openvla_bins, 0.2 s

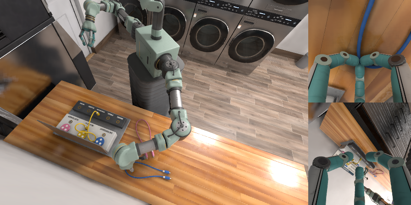R -473 -417 985, -18 96 21, 96 13 25, 29, tips 0 -22 147, 19 11 146, -20 11 147. L -151 347 789, -7 53 85, 58 71 -39, 4, tips 0 10 133, 8 -5 133, -10 -5 133. Base. Camera 866, 8 -53 -85

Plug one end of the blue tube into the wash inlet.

128 128 128 128 128 128 51 128 128 128 128 128 128 128 128 128 128 128 128 128 128 128 0 128 128 128 128 128 128 128 128 128 128 128 128
